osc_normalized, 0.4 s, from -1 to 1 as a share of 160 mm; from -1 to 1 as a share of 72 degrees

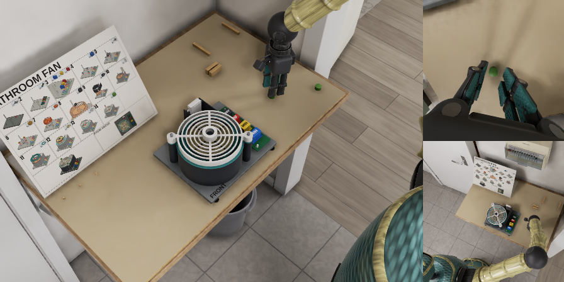R 577 -571 910, 1 1 -100, 71 -70 0, 33. Base. Camera 242 423 2008, 29 -52 -80, -87 -49 0

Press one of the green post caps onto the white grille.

[-0.004, -0.005, -0.027, 0.000, 0.000, 0.000, 0.41, 0.000, 0.000, 0.000]
